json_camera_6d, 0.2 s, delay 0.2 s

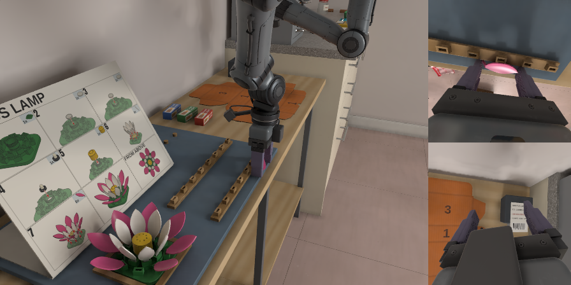R 113 -449 1532, -47 52 71, 19 -72 67, 94. L 123 57 952, 0 89 46, 40 -42 81, 68. Base. Camera 512, 0 -89 -46
{"right": {"position": [0.113, -0.449, 1.532], "rotation": [-0.858, -0.453, -0.240, 0.195, -0.720, 0.666], "gripper": 0.094}, "left": {"position": [0.123, 0.057, 0.952], "rotation": [-0.915, -0.181, 0.359, 0.402, -0.419, 0.814], "gripper": 0.068}, "base": [0.000, 0.000, 0.000]}

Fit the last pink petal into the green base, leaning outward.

{"right": {"position": [0.113, -0.450, 1.532], "rotation": [-0.858, -0.453, -0.240, 0.195, -0.721, 0.665], "gripper": 0.094}, "left": {"position": [0.123, 0.053, 0.951], "rotation": [-0.916, -0.182, 0.359, 0.402, -0.418, 0.814], "gripper": 0.067}, "base": [0.000, 0.000, 0.000]}
